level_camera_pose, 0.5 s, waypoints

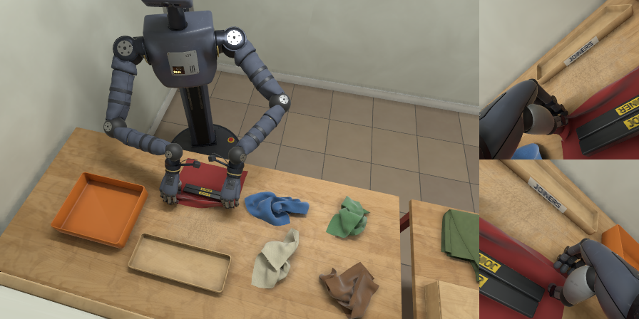R -287 1203 568, 1 100 0, -25 1 -97, 27, tips 15 26 124, 21 68 125, 4 68 126, -12 68 121, -27 70 109. L -69 1175 519, -5 98 -19, 24 20 95, 0, tips 16 -40 125, 22 -52 126, 3 -48 125, -12 -47 122, -28 -49 110. Base. Camera 1219, -1 85 53, 100 1 0
R428801392501600500475501403027t500500500i500500500m500500500r500500500l500500500 L483794380495598481524520595000t500500500i500500500m500500500r500500500l500500500 B500500500

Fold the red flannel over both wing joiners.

R428801393501600500475501403012t500508501i500490501m500490500r500493500l500490500 Lt503468485i498519491m502507496
